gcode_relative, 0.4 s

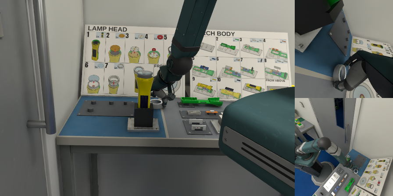R 658 -4 17, 33 -44 -84, 80 60 0, 33, tips 15 13 124, 15 79 125, 6 44 68. Camera -135 470 372, 82 -45 -34, -47 -88 4

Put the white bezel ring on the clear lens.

G91 G1 X-0.1 Y-0.1 Z11.7 A0.0 B0.0 C0.0 S17.7
M100 (middle) 0.0 0.0 -3.3
